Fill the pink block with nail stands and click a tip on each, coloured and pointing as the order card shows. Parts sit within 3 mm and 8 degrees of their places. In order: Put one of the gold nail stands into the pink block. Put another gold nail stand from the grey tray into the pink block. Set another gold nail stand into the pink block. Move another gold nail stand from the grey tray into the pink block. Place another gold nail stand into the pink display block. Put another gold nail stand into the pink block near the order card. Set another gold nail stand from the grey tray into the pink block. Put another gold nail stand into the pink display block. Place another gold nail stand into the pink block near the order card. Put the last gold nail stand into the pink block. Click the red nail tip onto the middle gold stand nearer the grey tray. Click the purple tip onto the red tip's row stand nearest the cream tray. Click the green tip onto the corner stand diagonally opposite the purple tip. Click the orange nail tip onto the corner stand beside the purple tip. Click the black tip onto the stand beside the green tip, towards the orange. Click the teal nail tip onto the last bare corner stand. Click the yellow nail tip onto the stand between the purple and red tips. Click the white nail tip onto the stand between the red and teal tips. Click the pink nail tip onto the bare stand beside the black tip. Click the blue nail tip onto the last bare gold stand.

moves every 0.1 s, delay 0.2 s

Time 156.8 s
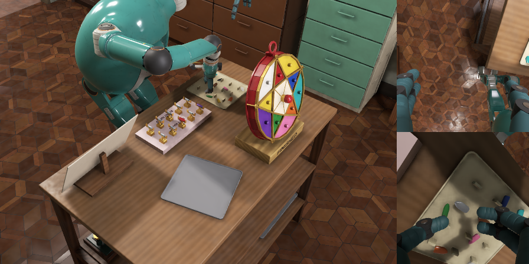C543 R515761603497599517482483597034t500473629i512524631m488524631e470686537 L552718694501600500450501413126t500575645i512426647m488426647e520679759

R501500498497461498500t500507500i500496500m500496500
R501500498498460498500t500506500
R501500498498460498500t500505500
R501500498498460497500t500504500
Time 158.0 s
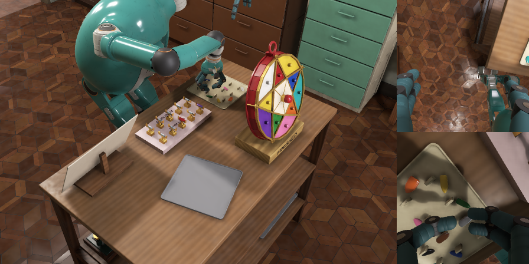C543 R516762599496600498409495459016t500483629i512515630m488516630e474690540 L552718695501600500450500413126t500575645i512426647m488426647e520680759

R501502497502463498500
R501503497502468499500
R500507496501478499500
R501509496501489499500
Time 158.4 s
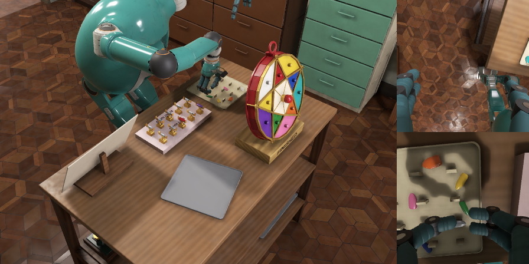C543 R516763598499600499450499414016t500483629i512516630m488516630e473691538 L552718694501600500450500413126t500575645i512426647m488426647e520679759

R500507497500496500500
R500503499500499500500
hold
hold
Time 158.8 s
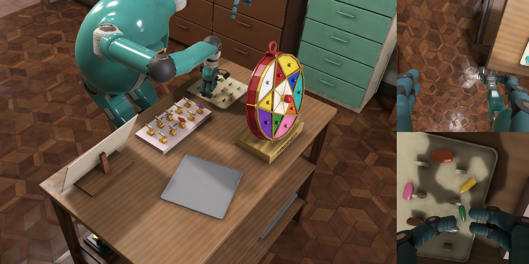C543 R516765596500600500459500409016t500483629i512516630m488516630e472693537 L552718694501600500450501413126t500575645i512426647m488426647e520679759

R500505500
R500510501
R499510501
R500507500
